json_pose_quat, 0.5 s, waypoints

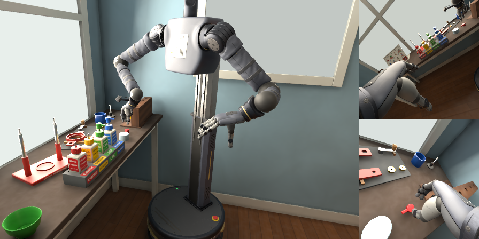R 267 -313 859, 6 -1 -100, -7 -100 0, 34, tips 15 22 124, 24 71 125, 6 72 125, -10 40 66, -21 39 60. L 290 431 1015, 18 -19 -96, -65 72 -26, 96, tips 15 12 123, 21 -106 124, 4 -106 125, -13 -107 122, -28 -104 102. Base. Camera 904 925 1362, -62 -71 -33, -76 65 4
{"right": {"position": [0.267, -0.313, 0.859], "rotation": [0.002, 0.999, -0.035, 0.029], "gripper": 0.034, "thumb": [0.015, 0.022, 0.124], "index": [0.024, 0.071, 0.125], "middle": [0.006, 0.072, 0.125], "ring": [-0.010, 0.040, 0.066], "little": [-0.021, 0.039, 0.060]}, "left": {"position": [0.290, 0.431, 1.015], "rotation": [0.048, -0.356, 0.925, -0.123], "gripper": 0.096, "thumb": [0.015, 0.012, 0.123], "index": [0.021, -0.106, 0.124], "middle": [0.004, -0.106, 0.125], "ring": [-0.013, -0.107, 0.122], "little": [-0.028, -0.104, 0.102]}, "base": [0.000, 0.000, 0.000]}

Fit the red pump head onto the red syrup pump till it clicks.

{"right": {"position": [0.265, -0.309, 0.842], "rotation": [-0.001, 0.992, 0.129, -0.001], "middle": [0.006, 0.071, 0.125]}}
